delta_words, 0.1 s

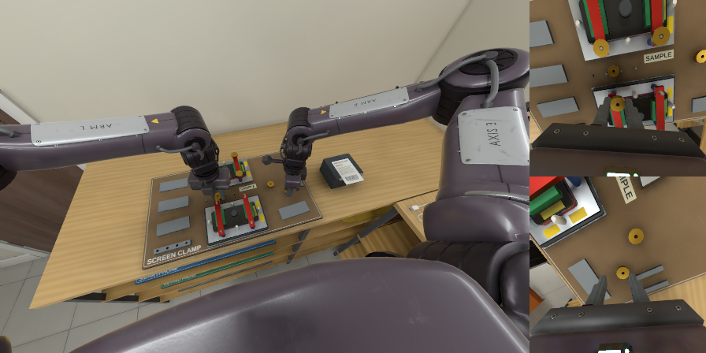R 92 560 352, 0 100 -1, 8 1 100, 39. L -158 518 298, 0 100 0, 100 0 2, 25. Base. Camera 622, 0 81 59, 100 0 0

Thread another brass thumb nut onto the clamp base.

R right 1 down 11 away 9 ccw 12 L left 10 down 5 near 9 tipaway 0 close 25 B500500500
